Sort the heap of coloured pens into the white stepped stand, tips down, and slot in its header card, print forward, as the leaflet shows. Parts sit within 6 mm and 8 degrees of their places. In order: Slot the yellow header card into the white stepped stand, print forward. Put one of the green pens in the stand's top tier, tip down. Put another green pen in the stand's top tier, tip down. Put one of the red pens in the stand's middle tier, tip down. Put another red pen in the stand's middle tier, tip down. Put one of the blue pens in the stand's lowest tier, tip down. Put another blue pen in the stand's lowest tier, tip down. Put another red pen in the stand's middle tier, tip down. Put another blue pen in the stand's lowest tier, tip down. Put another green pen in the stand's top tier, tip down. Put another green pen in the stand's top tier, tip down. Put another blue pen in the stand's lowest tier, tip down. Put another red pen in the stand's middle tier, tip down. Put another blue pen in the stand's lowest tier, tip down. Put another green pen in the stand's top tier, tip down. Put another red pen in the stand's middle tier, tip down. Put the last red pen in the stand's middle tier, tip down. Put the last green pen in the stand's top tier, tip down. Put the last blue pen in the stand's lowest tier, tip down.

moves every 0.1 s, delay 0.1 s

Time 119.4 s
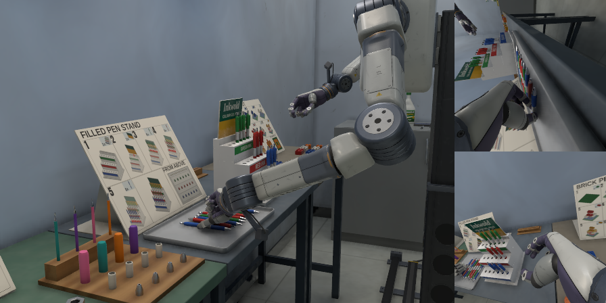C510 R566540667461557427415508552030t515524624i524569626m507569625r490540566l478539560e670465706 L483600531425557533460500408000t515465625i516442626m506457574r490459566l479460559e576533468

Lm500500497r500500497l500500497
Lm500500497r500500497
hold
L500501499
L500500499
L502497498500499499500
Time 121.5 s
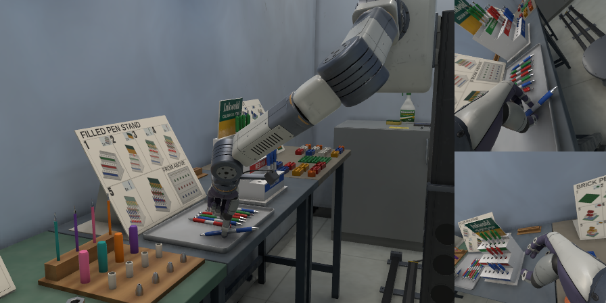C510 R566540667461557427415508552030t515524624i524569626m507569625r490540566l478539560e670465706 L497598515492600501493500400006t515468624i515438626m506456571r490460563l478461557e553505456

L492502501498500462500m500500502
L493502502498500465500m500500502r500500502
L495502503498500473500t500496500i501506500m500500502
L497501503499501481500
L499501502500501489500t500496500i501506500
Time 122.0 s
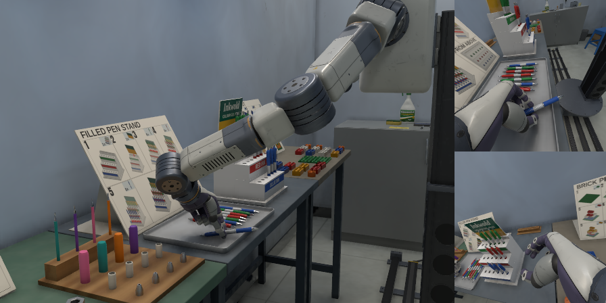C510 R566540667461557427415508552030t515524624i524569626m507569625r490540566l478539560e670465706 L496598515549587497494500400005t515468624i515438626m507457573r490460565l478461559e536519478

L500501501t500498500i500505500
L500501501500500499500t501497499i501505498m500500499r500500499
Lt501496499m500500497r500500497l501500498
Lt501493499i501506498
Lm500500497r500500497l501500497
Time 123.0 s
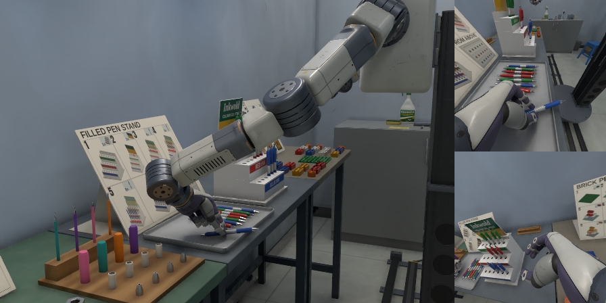C510 R566540667461557427415508552030t515524624i524569626m507569625r490540566l478539560e670465706 L496598515557582496493500400000t515465625i516443626m507456569r490459561l479460556e533521484

L509470520508506512500l500500501
L515463533514510519500m500500502r500500501
L520459544518513524500t501497499i501503499r500500501
L524460553521515528500r500500501l500500501
L526462557523516530500m500500501
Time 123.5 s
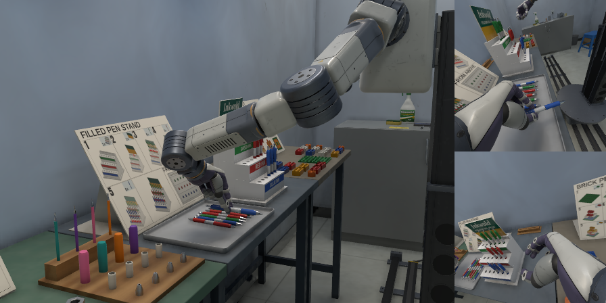C510 R566540667461557427415508551030t515524624i524569626m507569625r490540566l478539560e670465706 L500584527537593504479513403001t515466625i516443626m507457571r490459562l479461557e541514469

L528468560523517531500i500503499r500500501e518496485
L529473561523518531500
L531479564523519531500
L531483565523519531500
L532485566523519530500
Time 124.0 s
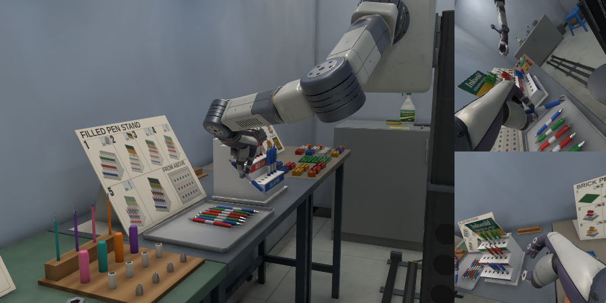C510 R566540667461557427415508552030t515524624i524569626m507569625r490540566l478539560e670465706 L512569557493593536442525422001t515466625i516443626m507457572r490459564l478461557e548512462

L531486565523518530500
L529488563522517529500
L527491562520517528500
L522495555517514524500
L516500545513511518500
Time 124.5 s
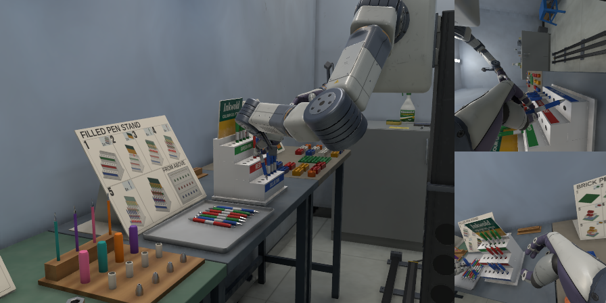C510 R566540667461557427415508552030t515524624i524569626m507569625r490540566l478539560e670465706 L526562590470563572413512453001t515466625i516443626m507457572r490459564l478461557e552528473

L509504530508507511500
L504504518505504506500
L502503508
hold
hold
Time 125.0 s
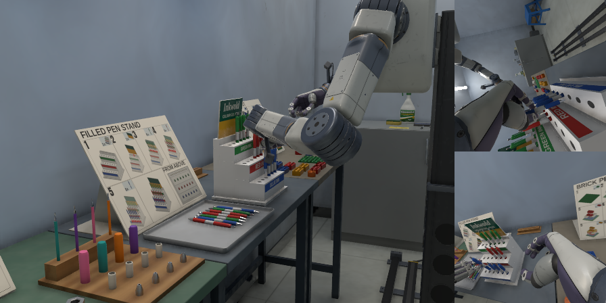C510 R566540667461557427415508552030t515524624i524569626m507569625r490540566l478539560e670465706 L531562605468546583407500464001t515466625i516443626m507457572r490459564l478461557e553537483

hold
L500502499499500500500
L500504498498500500500
L500506498
L500508499
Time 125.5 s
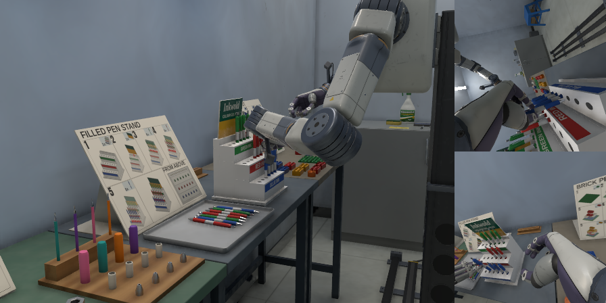C510 R566540667461557427415508552030t515524624i524569626m507569625r490540566l478539560e670465706 L531563604468547582407500464001t515466625i516443626m507457572r490459564l478461557e553537483

L500512500
L500516501
L500520501498500500500
L499523502496500499500
L499522501
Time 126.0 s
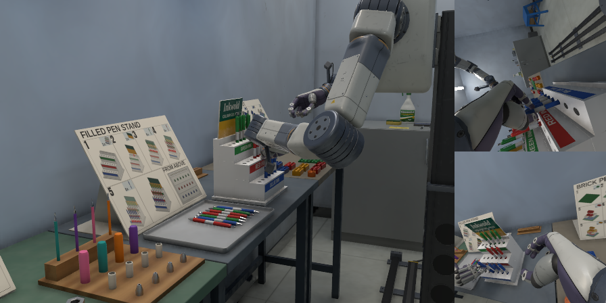C510 R566540667461557427415508552030t515524624i524569626m507569625r490540566l478539560e670465706 L531570604468549581407499464001t515466625i516443626m507457572r490459564l478461557e554538484

L500518501t500498499i500502499
L500512500t500499500i500501500
L500506500t500501500i500499500
L500502500t500503500i500497500
Lt500505500i499495500
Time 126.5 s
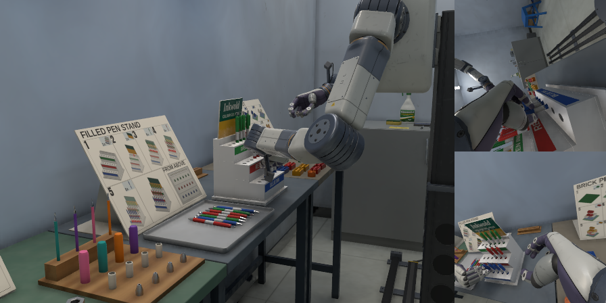C510 R566540667461557427415508552030t515524624i524569626m507569625r490540566l478539560e670465706 L531577605469550580407499464002t515467625i516442626m507456572r490459564l478461557e555540486

Lt500506500i499492500m500500501r500500501l500500501
Lt500503500i499495500m500500502r500500502
Li500497499l500500501
Lt500499499l501500501
L501498498t500497500i500502500
L502495495t500497500
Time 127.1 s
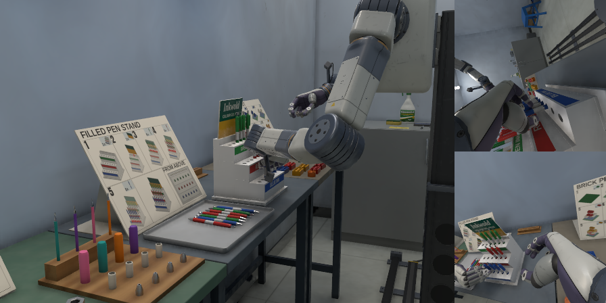C510 R566540667461557427415508552030t515524624i524569626m507569625r490540566l478539560e670465706 L531577605469551580407499464010t515471625i515436625m507456574r490459565l478461559e555540486

L501493487500499499500i500502500m500500501r500501501e505495488
L498492477499496498500e508490480
L493494466498492497500
L486497455498488496500
L478503449498485495500
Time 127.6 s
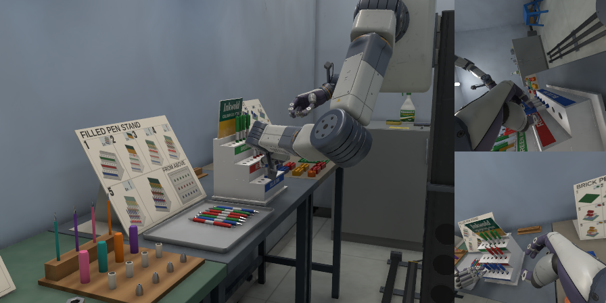C510 R566540667461557427415508552030t515524624i524569626m507569625r490540566l478539560e670465706 L530574597466552578409501459006t515469625i515438625m507456574r490460566l479461559e558536479

L470509445497482495500
L465513444497480497500
L463515444498480499500
L462516445498480501500e523489482
L461516446499480502500
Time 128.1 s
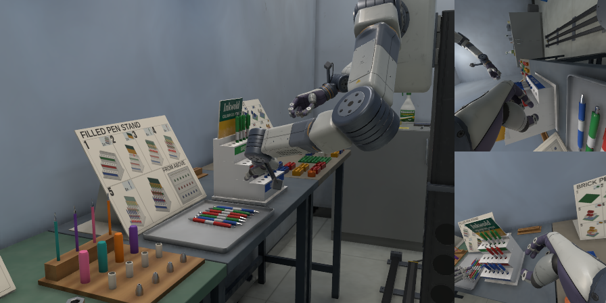C510 R566540667461557427415508552030t515524624i524569626m507569625r490540566l478539560e670465706 L515578570448558563425504434006t515469625i515438625m507456574r490460566l479461559e565524463

L462517447499481502500
L463518449498482502500
L468518455498485501500
L473517463499487501500
L481515473499491501500
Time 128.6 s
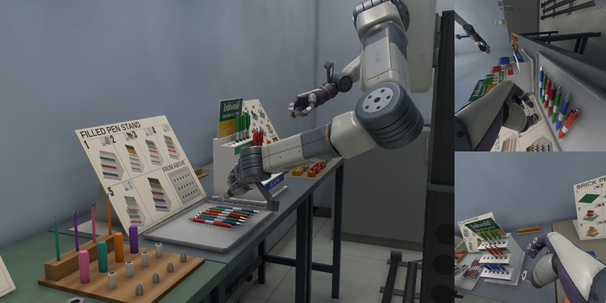C510 R566540667461557427415508552030t515524624i524569626m507569625r490540566l478539560e670465706 L496587544431558543448501415006t515469625i515438625m507456574r490460566l479461559e574524460

L489511483499495501500
L495507492499498500500
L498503497500499500500
hold
hold
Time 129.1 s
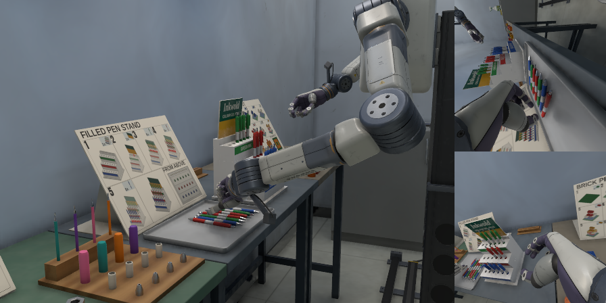C510 R566540667461557427415508552030t515524624i524569626m507569625r490540566l478539560e670465706 L490591536427558537455500411006t515469625i515438625m507456574r490460566l479461559e576526461

L500508500500502500500
L499516499500503500500
L499519499
L499515499500501500500
L499511498
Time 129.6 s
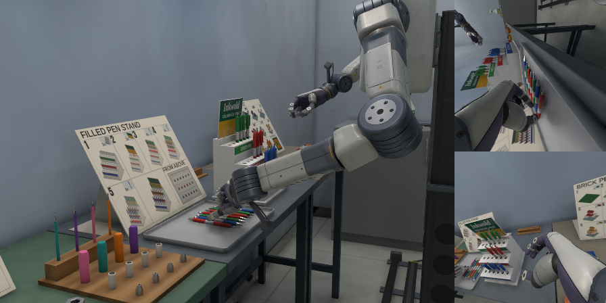C510 R566540667461557427415508552030t515524624i524569626m507569625r490540566l478539560e670465706 L490596535428557539453500412006t515469625i515438625m507456574r490460566l479461559e576529464

L498507496t500494500i500505500
L498505496
L498504497t500494500i501505500
L499502498t500498500
Lt501495498i501505498m500500498r500500498l500500499
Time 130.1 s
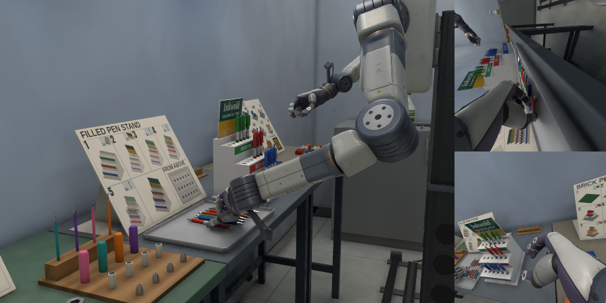C510 R566540667461557427415508552030t515524624i524569626m507569625r490540566l478539560e670465706 L489600534428557539452500412001t515464625i516441626m507456574r490460566l479461559e576531466

Lt501496498m500500497r500500497l500500498
Lt501494498i501507498m500500497l500500497
Lt501495499m500500497r500500497
Lm500500497l500499498
Lr500499498
L500501500
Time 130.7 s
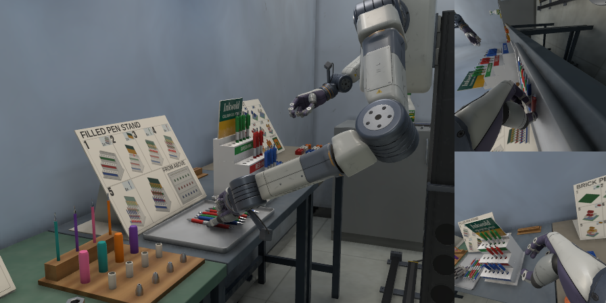C510 R566540667461557427415508552030t515524624i524569626m507569625r490540566l478539560e670465706 L489600534428557539452500412000t515463625i516441626m507456570r490460562l479460556e576532466

L500500500i501506499
L500496501500500499500i501505499
L501489502501498498500
L503480506503495496500t501496499
L506472511507490492500l500501501
L508465518511484486500m500500501
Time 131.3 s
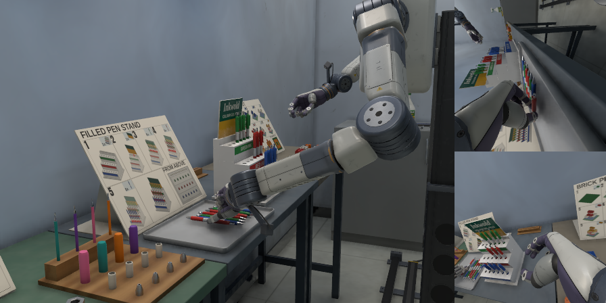C510 R566540667461557427415508552030t515524624i524569626m507569625r490540566l478539560e670465706 L490596535428559538455503411000t515464625i516442626m507456569r490459561l479460555e576529464

L511463524515478482500
L513462529518475479500t500496499r499500501
L514463531519473478500
L513461531520473477500
L513462530520472477500
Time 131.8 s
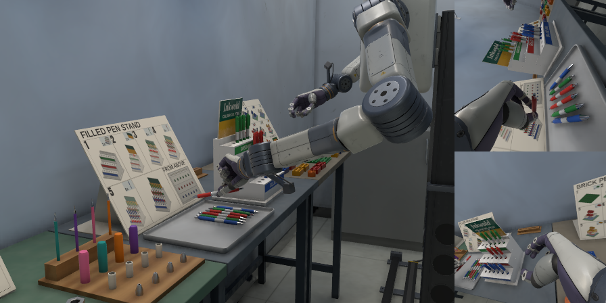C510 R566540667461557427415508552030t515524624i524569626m507569625r490540566l478539560e670465706 L495579546436571529494533406000t516464625i516442626m507456570r490459562l478460556e575519456

L513462530520472477500
L513463529520472477500e476490502
L513465531519472476500e484507509
L513468534519472476500e492527519
L515473539519473476500e499548533
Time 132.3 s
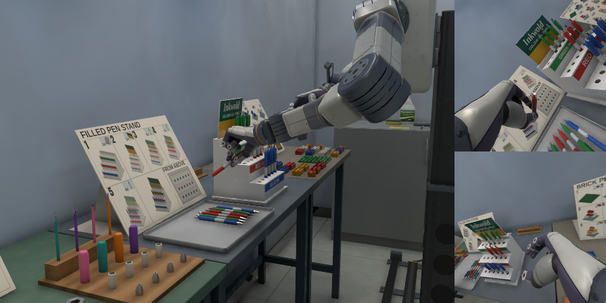C510 R566540667461557427415508552030t515524624i524569626m507569625r490540566l478539560e670465706 L502561561454584529552552432000t516464625i516442626m507456570r490459562l478460556e564511454

L516478544518473476500e504564550
L517482550518473476500e508574570
L517485554518474476500e511572587
L517488556518474476500e514562597
L516490556517475476500e517547600
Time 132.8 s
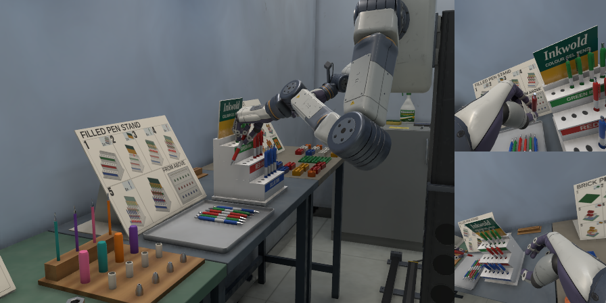C510 R566540667461557427415508552030t515524624i524569626m507569625r490540566l478539560e670465706 L511551583475588541592535481000t516464625i516442626m507456570r490459562l478460556e566541481

L515494552515477479500e517531592
L512498544512482483500e507516570
L508502533508487488500e496505543
L504504521505492493500e491500522
L501504510502496496500e493499509
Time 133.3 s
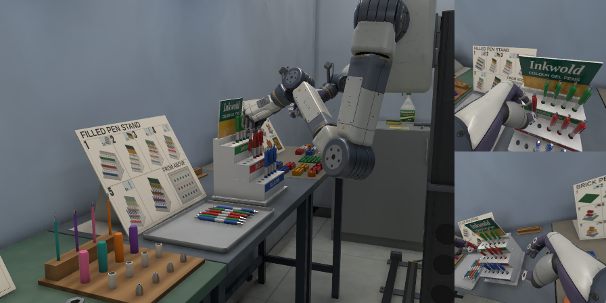C510 R566540667461557427415508552030t515524624i524569626m507569625r490540566l478539560e670465706 L519548607486583554598503519000t516464625i516442626m507456570r490459562l478460556e571555519

L500502504e497500503
Le499500500
hold
hold
L501503499501501501500
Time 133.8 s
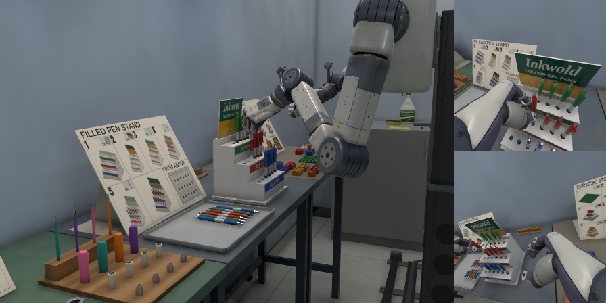C510 R566540667461557427415508552030t515524624i524569626m507569625r490540566l478539560e670465706 L519549610487582555597500523000t516464625i516442626m507456570r490459562l478460556e569555522

L501507498
L501512497
L501516499
L500523501498500500500
L499528502496500499500e502500495
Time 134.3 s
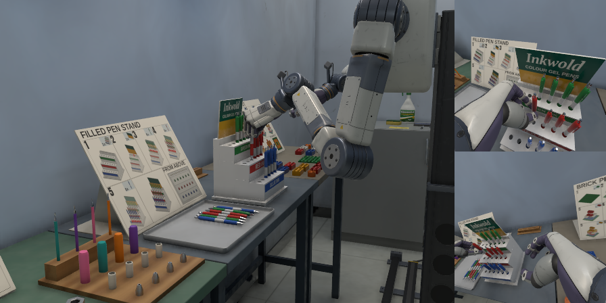C510 R566540667461557427415508552030t515524624i524569626m507569625r490540566l478539560e670465706 L519553610487582556598500522000t516464625i516442626m507456570r490459562l478460556e571555518

L499525502
L499519501t499497499i500504499
L500512500t500499500i500501500
Lt500501500i500499500
L500502500t500503500i500497500
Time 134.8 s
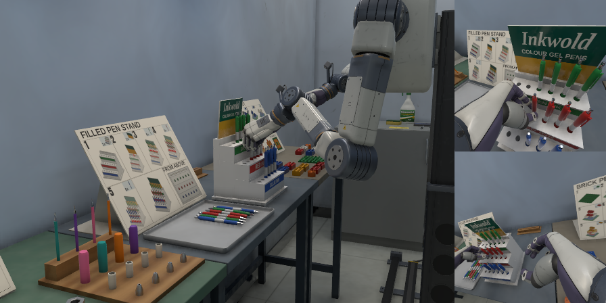C510 R566540667461557427415508552030t515524624i524569626m507569625r490540566l478539560e670465706 L519564610488584553598500522000t515464625i516442626m507456570r490459562l478460556e573555516

L500501500t500505500i499495500
Li499495499m500500502r500500502l500500501
Li500498499l500500502
Lt500501499m499500502
Lt500500499m499500502r500500502
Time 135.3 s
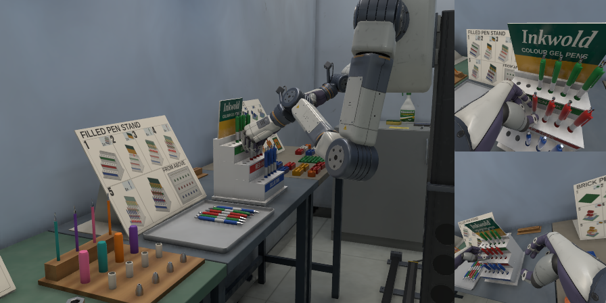C510 R566540667461557427415508552030t515524624i524569626m507569625r490540566l478539560e670465706 L519564610488584553598500522007t515469625i515437625m507456572r490460564l478461558e573555516

L501498497l501500501
L501495493m500500502
L501492485498503502500
L499490477496507505500l500500501
L495493470492513511500e484487456
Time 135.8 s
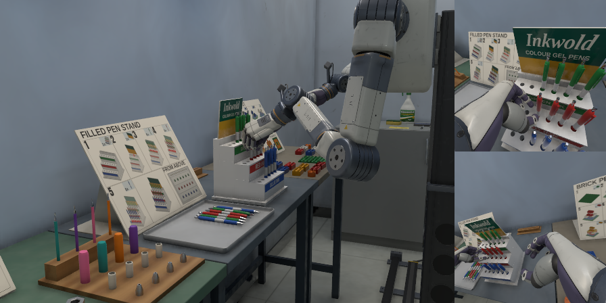C510 R566540667461557427415508552030t515524624i524569626m507569625r490540566l478539560e670465706 L519562606488584552598502520007t515469624i516437625m506456574r490460566l479461559e573555513

L490497465489519516500e477478441
L487502462486525520500e473467431
L485506461484528522500e475458430
L484509462483529523500e477450433
L484510462483529524500e479445439
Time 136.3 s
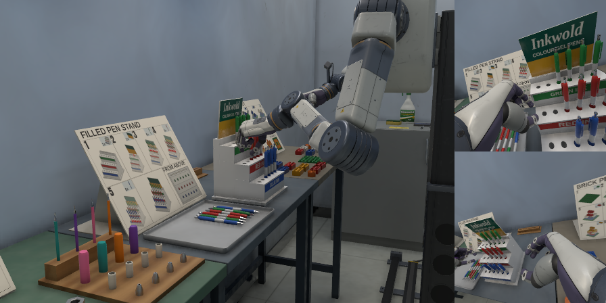C510 R566540667461557427415508551030t515524624i524569626m507569625r490540566l478539560e670465706 L513562588478589540593532479007t515469624i516437625m506456574r490460566l478461560e563543486

L485512464483529524500
L485514465483529523500
L486518467483528523500
L487520468483528524500
L488523469482528525500
